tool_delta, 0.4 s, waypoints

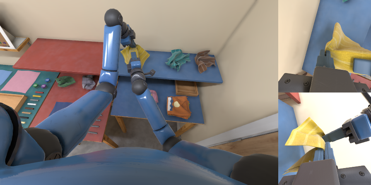R -32 471 537, -15 -2 99, 0 -100 -2, 6. L -36 462 612, 33 86 38, 2 40 -92, 2. Base. Camera 1754, 0 86 52, 100 0 0

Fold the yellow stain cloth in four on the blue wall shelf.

R489507484500520500498 L503513487507494479498 B500500500
